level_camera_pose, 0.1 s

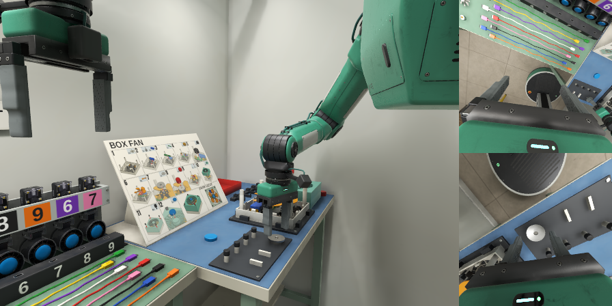R 127 289 707, 0 100 0, -76 0 -65, 58. L -204 14 358, 0 100 0, 30 0 96, 110. Base. Camera 336, 0 13 99, 100 -1 0
R532572427500600500424500435058 L449503340500600500530500596110 B500500500

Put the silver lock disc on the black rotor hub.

R532573427500600500424500435058
